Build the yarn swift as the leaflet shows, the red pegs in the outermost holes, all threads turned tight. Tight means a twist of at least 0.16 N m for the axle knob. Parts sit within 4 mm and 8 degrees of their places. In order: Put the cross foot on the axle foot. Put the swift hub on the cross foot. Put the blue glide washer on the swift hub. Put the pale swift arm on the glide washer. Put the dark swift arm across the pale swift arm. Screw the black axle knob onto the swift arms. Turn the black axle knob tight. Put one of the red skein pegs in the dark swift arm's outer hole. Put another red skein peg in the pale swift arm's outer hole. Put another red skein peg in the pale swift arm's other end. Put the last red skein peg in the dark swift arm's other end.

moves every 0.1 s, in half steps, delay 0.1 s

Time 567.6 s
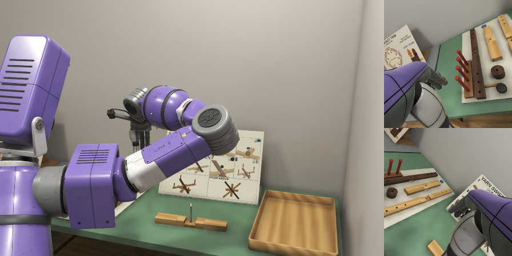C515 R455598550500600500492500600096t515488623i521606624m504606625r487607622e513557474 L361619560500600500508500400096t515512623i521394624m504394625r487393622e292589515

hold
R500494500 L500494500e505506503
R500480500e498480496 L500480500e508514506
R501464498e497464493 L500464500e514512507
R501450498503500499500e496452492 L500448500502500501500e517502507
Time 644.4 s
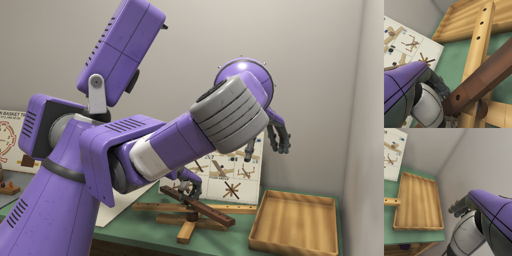C515 R544575488500600500576500565096t515488623i521606624m504606625r487607622e513529397 L496650573490599508414495448026t511477624i520436625m504435625r487435622e414591595

L500488500t504468490
hold
L502492501
L500498500
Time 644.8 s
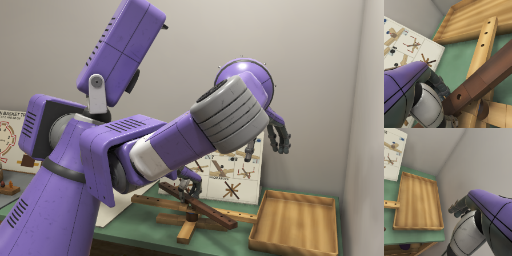C515 R544575488500600500576500565096t515488623i521606624m504606625r487607622e513529397 L496649573490599508414496448026t512476624i520435625m504435625r487436622e414590595

Lt502468489
hold
hold
hold
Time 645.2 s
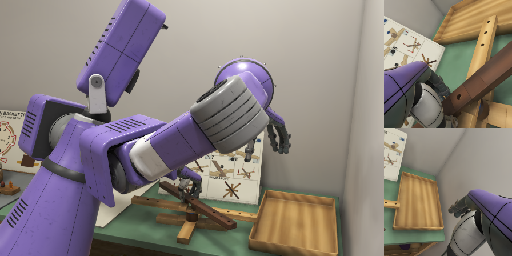C515 R544575488500600500576500565096t515488623i521606624m504606625r487607622e513529397 L496648573490599508415496448026t512476624i520435625m504435625r487435622e414590595

hold
Lt501468489r501504499
hold
L498496499505504503500
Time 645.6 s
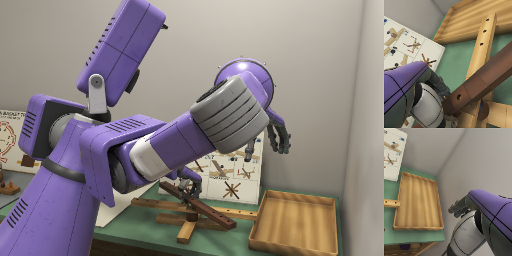C515 R544575488500600500576500565096t515488623i521606624m504606625r487607622e513529397 L496648573490599508415496448026t511476624i520435625m504435625r487435622e414590595

L498494496508506506500
L499496497508506506500
L501502498503502502500
L500506500
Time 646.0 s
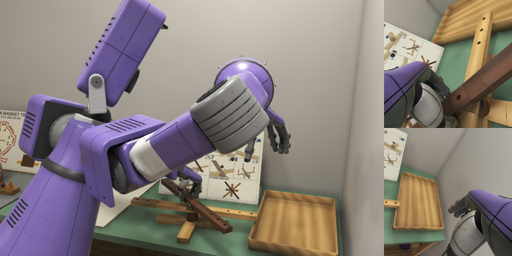C515 R544575488500600500576500565096t515488623i521606624m504606625r487607622e513529397 L496648573487598513413495451026t511476624i520435625m504435625r488435622e416590595

L498508499
L500510500
L500510500
L498512499t501468489
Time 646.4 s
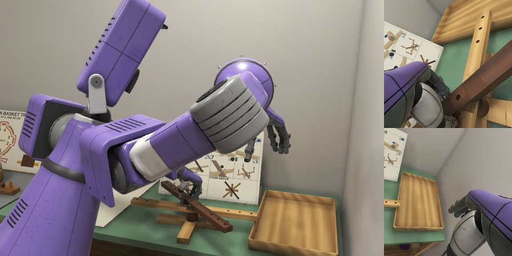C515 R544575488500600500576500565096t515488623i521606624m504606625r487607622e513529397 L496649573488598513413495451026t511476624i520435625m504435625r488435622e416590594

L498512499
L500498500
hold
hold
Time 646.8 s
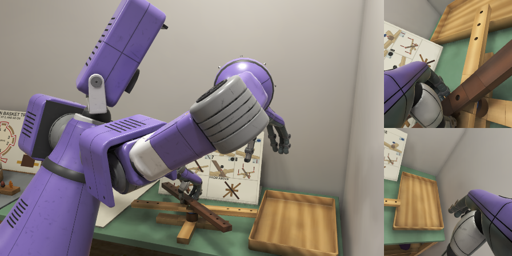C515 R544576488500600500576500565096t515488623i521606624m504606625r487607622e513529397 L496649573487598513413495451026t509476624i520435625m504434625r488434622e416591594

hold
hold
hold
L497506498504494498500
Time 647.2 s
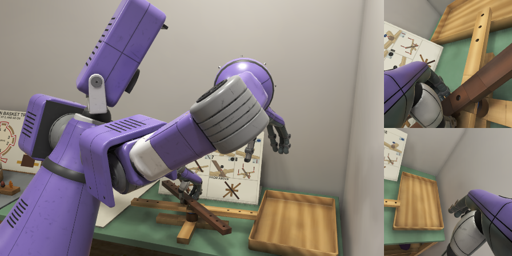C515 R544576488500600500576500565096t515488623i521606624m504606625r487607622e513529397 L496650573487598513413495451026t509476624i520435625m504434625r488434622e416591594

L496510495507490497500
L498516496507492497500
L499522497
L497526498
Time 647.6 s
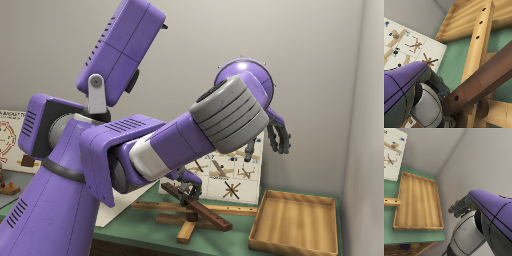C515 R544575488500600500576500565096t515488623i521606624m504606625r487607622e513529397 L496650573488598516416499446026t507476623i520435625m504434626r487433623e418592594

L496528499t507469490
L496528499t512469490
L494530501
hold
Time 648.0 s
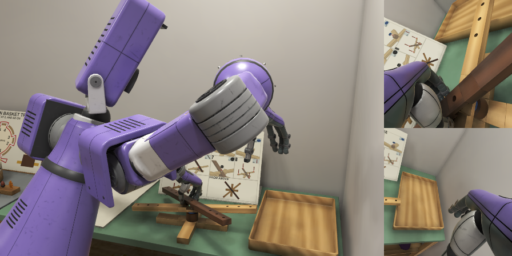C515 R544576488500600500576500565096t515488623i521606624m504606625r487607622e513529397 L496651573488598516416499446026t505476623i520436625m504434626r487432623e418593593

hold
L496524499502500501500
L496518499504500501500
L498512499507500500500
L499506497511500502500
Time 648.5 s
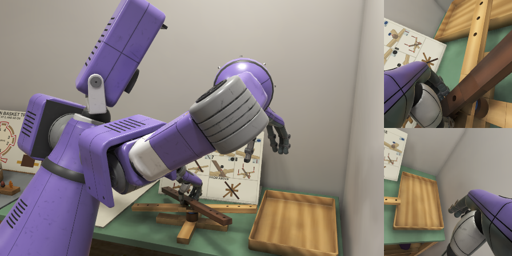C515 R544576488500600500576500565096t515488623i521606624m504606625r487607622e513529397 L496651573487598517416498446026t506476623i520436625m504434626r488433623e419593593

L499504497513500502500
L502502497515500503500
L502500497513500502500
L502500497511500502500
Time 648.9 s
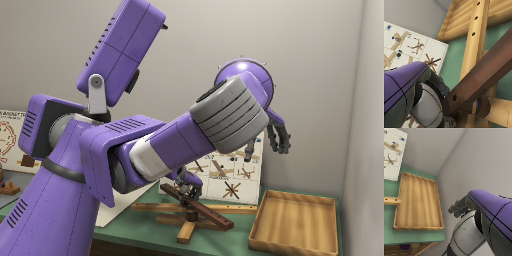C515 R544575488500600500576500565096t515488623i521606624m504606625r487607622e513529397 L496650573485595525416501446026t508476624i520436625m504434626r488434623e422593592

L501502498506500502500
Lt507468490
hold
hold
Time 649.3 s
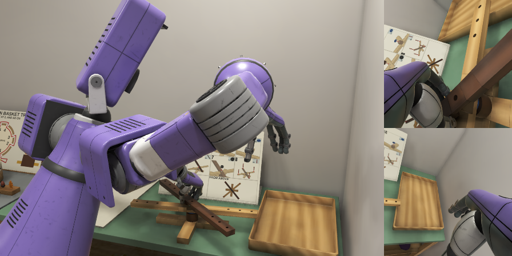C515 R544575488500600500576500565096t515488623i521606624m504606625r487607622e513529397 L496649573483594530416502446026t509476624i520436625m504434626r488434622e424594592

Lt503483497i500508498m500505499r500503499
L501502498t501500500i500500501m500501500r500501500
Lt500501500i500499500m500499500r500499500
L500500500t501501500i500499500m500498500r500498500
Lt501501499i500498499m500498499r500497500
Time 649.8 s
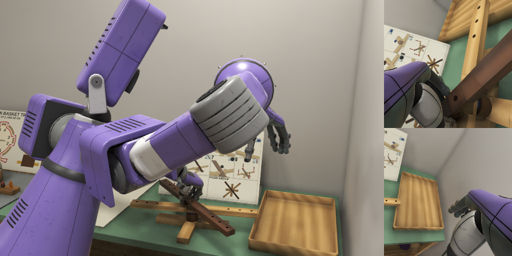C515 R544575488500600500576500565096t515488623i521606624m504606625r487607622e513529397 L496649573483594530416502446029t508478624i520434626m504434626r488433623e425594592

L500498500t501502500i500497500m500497500r500497500
L500498500495502497500t503507500i500491500m500492500r500491499
L499496502490502493500t505511501i500488500m500489500r500490499
L495498504481502489500t505507501r500491499e462490513
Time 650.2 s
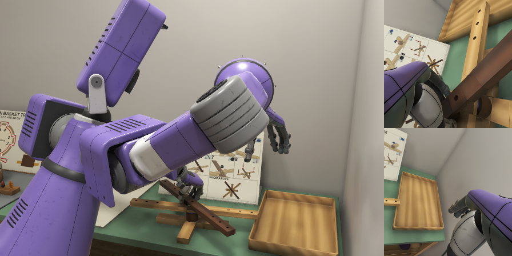C515 R544576488500600500576500565096t515488623i521606624m504606625r487607622e513529397 L496649573484594529416502446036t509481624i520430626m504429626r488429622e424593592

L493498507473502486500t505504501i501496500
L493500507470504484500t504501500
L493500507470504484500t504500500
L497500505477502487500t503499500
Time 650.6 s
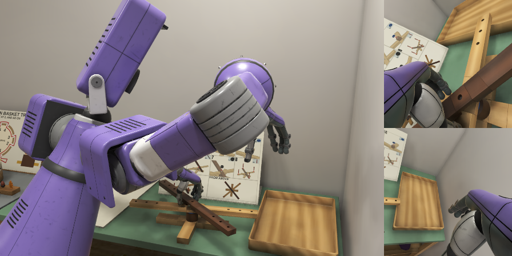C515 R544576488500600500576500565096t515488623i521606624m504606625r487607622e513530397 L496649573492598516415501447052t514488625i521421625m504421626r488420622e414592594

L498500503484500491500
Lt499499500
Lt498499500
hold
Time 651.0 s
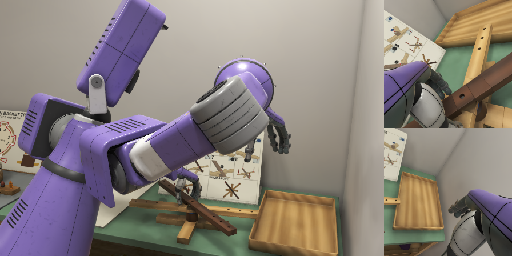C515 R544575488500600500576500565096t515488623i521606624m504606625r487607622e513530397 L495649573500600501414500448051t517487625i521421626m504420626r488420621e407591595

hold
L502498501498500499500t499495500i500505500m500505500r500505500
L501498503498498499500t500495500
L501498503t500495500i500505500m500506500r500505500
L501500503500498500500t500496500i500506500m500506500r500505500
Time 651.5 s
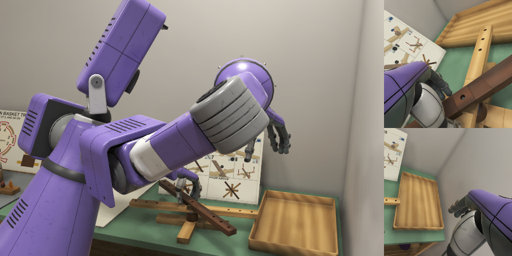C515 R544575488500600500576500565096t515488623i521606624m504606625r487607622e513530397 L495648573500600500415500448043t515483625i521425626m504424626r488423622e407591595

L502500501500498500500t500496500i500506500m500506500r500505500
Lt500496500i500506500m500506500r500505500
Lt500496500i500506500m500506500r500505500
Lt500500499i500506500m500506500r500505500
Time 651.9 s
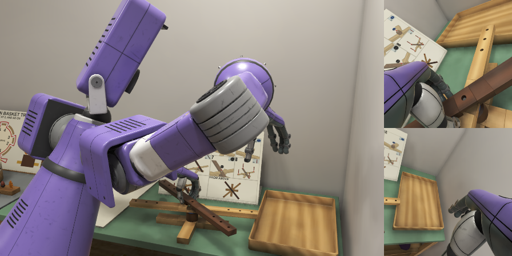C515 R544576488500600500576500565096t515488623i521606624m504606625r487607622e513530397 L495648574500600500415500447032t515479625i521432626m504431626r488429622e407591595

L500500500t500499500i500501500m500501500r500505500
Lt501487497i499506498m500503498r500507500
Lt502475493i499511496m500505497
Lt503468489i499516494m500508496r500504499
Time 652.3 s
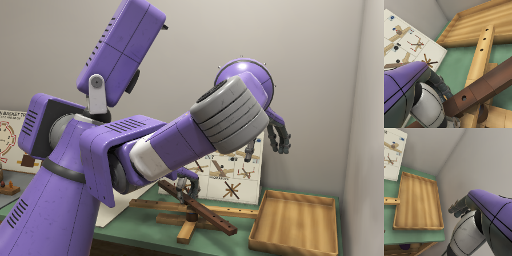C515 R544576488500600500576500565096t515488623i521606624m504606625r487607622e513530397 L495648574500600500415500447030t515479625i521434626m504434626r488435622e407591595

Lt502469490m500507497r501506498
Lm500508497
L502498501i500516495r501505498
L500496500
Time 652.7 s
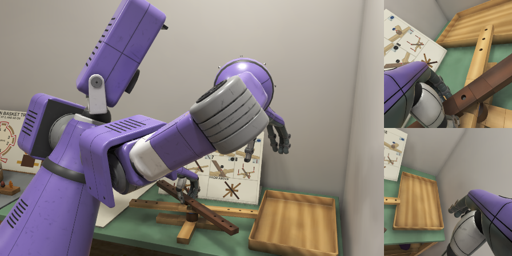C515 R544575488500600500576500565096t515488623i521606624m504606625r487607622e513530397 L495648574500600500415500447026t516477624i520435625m504435625r488436622e407591595

L500492500m501507498
L500488500
L503488502500508500500
L505490503500518500500
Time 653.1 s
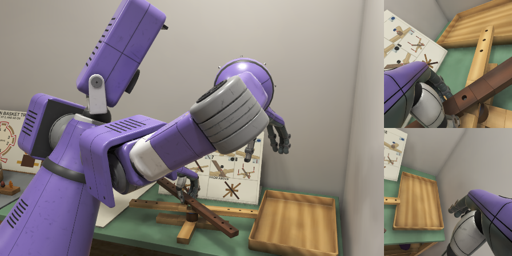C515 R544576488500600500576500565096t515488623i521606624m504606625r487607622e513530397 L495647574500600500415500447026t516477624i521435625m504435625r488436621e407591595

L507496505500528500500
L508498503500534500500e487480505
L509500501498536499500
L511496502498538499500
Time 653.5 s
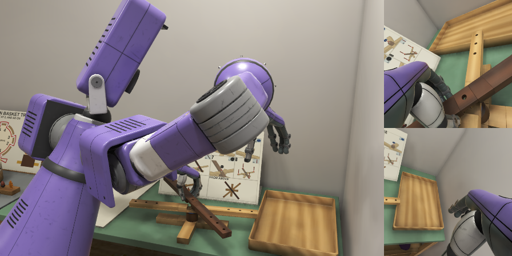C515 R544576488500600500576500565096t515488623i521606624m504606625r487607622e513529397 L496646574500600500408500460026t516476624i521435625m504435625r488436621e405588596

L511500502500540500500t500470489r500503499
L511498502501540498500
L510498500500540500500
L512498501500538500500
